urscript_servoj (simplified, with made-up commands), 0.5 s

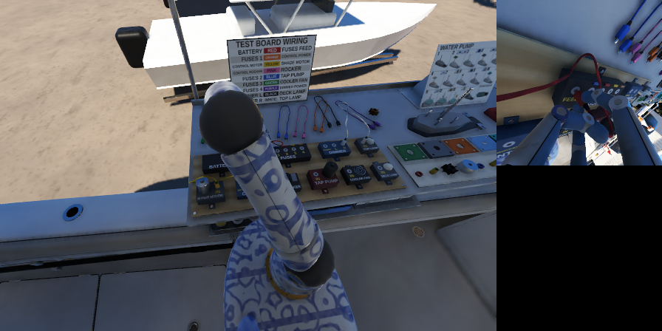R joints -45 35 -39 102 -11 60 113, 490 -4 76, -6 -52 -85, -11 -84 53, 21, tips 0 28 100, 11 6 144, -12 6 145. Torso joints 535. Base. Head -8 55. Camera 11 141 649, 57 -8 -82, -14 -99 0
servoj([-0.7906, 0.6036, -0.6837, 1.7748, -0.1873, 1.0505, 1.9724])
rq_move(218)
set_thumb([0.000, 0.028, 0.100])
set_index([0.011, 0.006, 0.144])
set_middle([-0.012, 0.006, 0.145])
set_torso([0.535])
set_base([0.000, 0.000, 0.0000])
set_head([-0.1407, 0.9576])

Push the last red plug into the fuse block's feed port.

servoj([-0.7803, 0.6242, -0.6760, 1.7847, -0.1779, 1.0197, 1.9739])
rq_move(245)
set_index([-0.010, 0.001, 0.132])
set_middle([0.010, 0.001, 0.132])
set_head([-0.1409, 0.9548])
